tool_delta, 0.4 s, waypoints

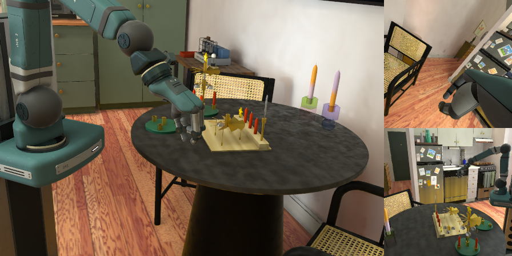R 13 313 748, 15 99 8, 72 -6 -69, 2, tips 16 32 122, 17 55 123, 6 44 73. Base. Camera 1296, 2 36 93, 100 -5 0

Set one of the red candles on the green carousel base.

R616407531503514478508t499497502i498510503m500500501 B500500500
